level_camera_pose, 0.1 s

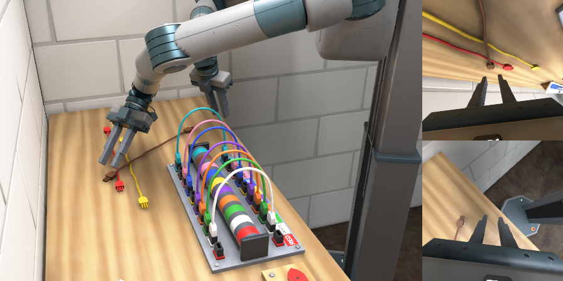R 26 611 1372, 22 92 31, 82 0 -58, 32. L -297 655 1122, -37 65 -66, 87 0 -49, 32. Base. Camera 710, 0 46 89, 100 1 0
R507653593522592531582500442032 L426664530463565434587500451032 B500500500

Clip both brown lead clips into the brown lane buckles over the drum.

L425669530462567437586500449032
